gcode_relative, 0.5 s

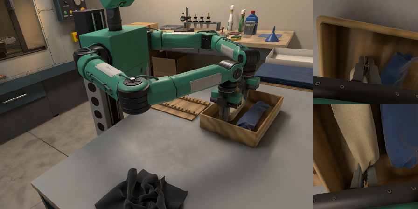R 668 -123 39, 0 -2 -100, 98 -22 0, 8. L 713 77 38, 1 0 -100, 97 -22 1, 8. Base. Camera 794 -876 514, -45 76 -48, 87 48 -6

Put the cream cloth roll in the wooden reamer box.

T1 G91 G1 X-0.3 Y0.0 Z-9.9 A0.0 B0.0 C0.0 S4.2
T2 G91 G1 X0.1 Y-0.1 Z-9.6 A0.0 B0.0 C0.0 S4.3
